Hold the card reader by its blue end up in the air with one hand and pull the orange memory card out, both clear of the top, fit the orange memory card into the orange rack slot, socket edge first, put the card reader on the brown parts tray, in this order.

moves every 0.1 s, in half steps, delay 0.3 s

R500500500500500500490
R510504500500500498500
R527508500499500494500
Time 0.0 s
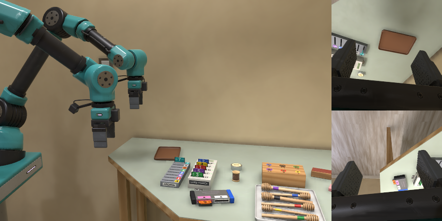C512 R452575490499600500506500600094 L469564587500600500506500600094

R553518501500498490500
R578528501499498485500
R596534500500498482500
R604534502500496480500
R606536503499496477500
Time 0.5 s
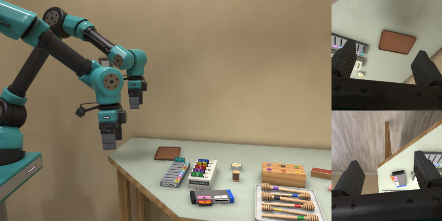C512 R460577490505600500505500600084 L469564587500600500506500600094

R606536501499498477500
R604534500501498478500
R606534501501496478500
R606534501499496477500
R606536501499496477500
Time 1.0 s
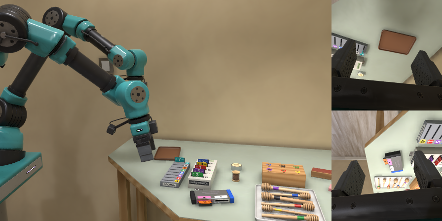C512 R488587491523597500503499600084 L469564587500600500506500600094

R606534503499496477500
R606534501499498477500
R604534500501498478500
R600532501501496478500
R584526502500498482500
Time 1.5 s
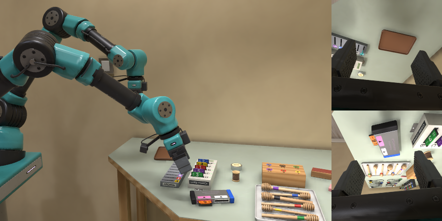C512 R517597491542591501499500600084 L469564587500600500506500600094

R559520501499498487500
R533508499500500492500
R515502499499500496500
hold
hold
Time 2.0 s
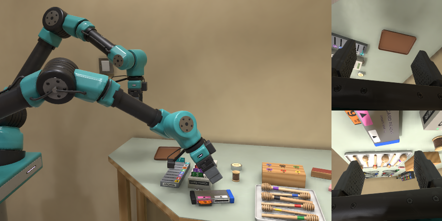C512 R539604492555584502497500600084 L469564587500600500506500600094

R502500498
R512506501
R524514501
R536526502
R545536502
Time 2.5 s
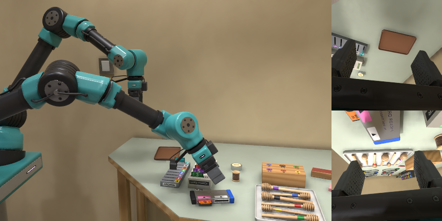C512 R540604491556583502497500600084 L469564587500600500506500600094

R536544502
R520546500
R508546500
R502544500
R500532500
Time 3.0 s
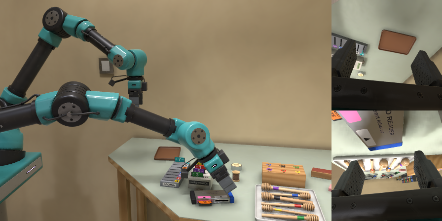C512 R550613492556583502497500600084 L469564587500600500506500600094

R500522500
R500510500
hold
hold
R500500498500500500460 L500500500500500500460
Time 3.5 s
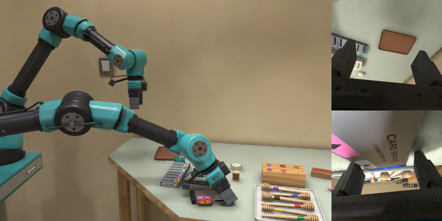C512 R550622492556583502497500600084 L469564587500600500506500600094

R500500500500500500460 L500500500500500500460
R500500500500500500460 L500500500500500500460
R500500500500500500460 L500500500500500500460
R500500500500500500460 L500500500500500500460
R500500500500500500490 L500500500500500500460
